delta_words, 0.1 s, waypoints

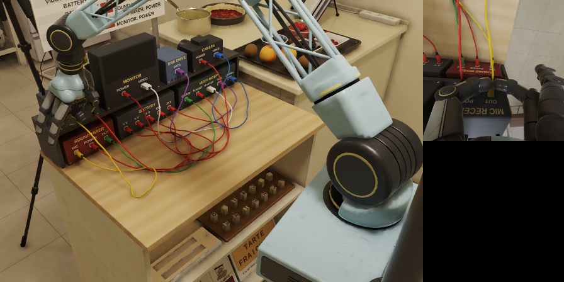R -400 662 1014, -15 99 7, -66 -5 -75, 0, tips 0 -14 158, 30 95 177, 0 8 160, -30 95 177. Camera 832, 0 59 81, 100 0 0

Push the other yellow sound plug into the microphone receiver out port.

R left 1 up 3 away 2 tipaway 0t500509494i500500500m500486491r500500500
